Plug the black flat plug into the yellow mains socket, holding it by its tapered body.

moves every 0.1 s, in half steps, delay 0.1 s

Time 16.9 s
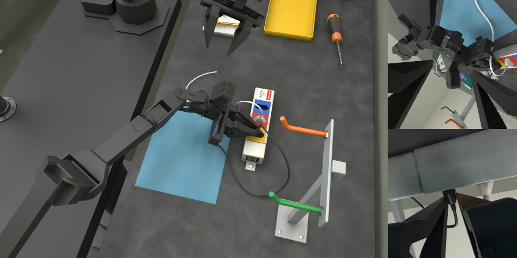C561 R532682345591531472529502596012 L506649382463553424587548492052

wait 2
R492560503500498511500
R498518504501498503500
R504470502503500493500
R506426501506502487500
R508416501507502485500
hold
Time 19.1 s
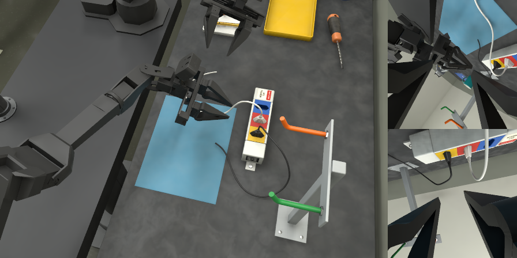C561 R512663351591530472529501596033 L506649383463553424587548492052

hold
hold
hold
hold
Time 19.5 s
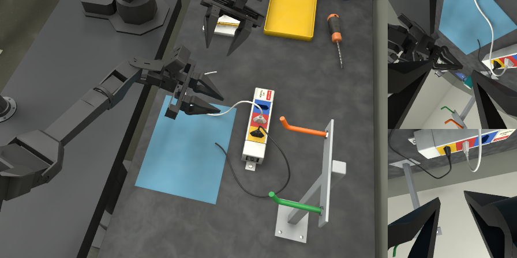C561 R508660351591530472529502596033 L506649383463553424587548492052

hold
hold
hold
hold
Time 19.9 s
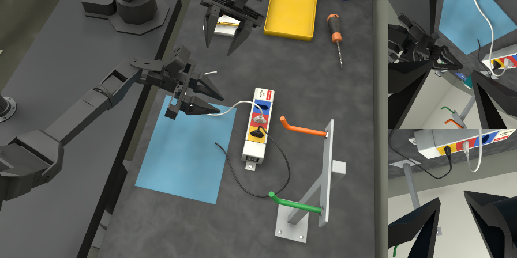C561 R508660351591530472529502596033 L506649383463553424587548492052

hold
hold
hold
hold
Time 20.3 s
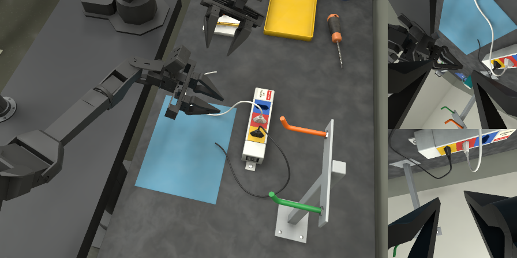C561 R508660351591530472529502596033 L506649383463553424587548492052

done
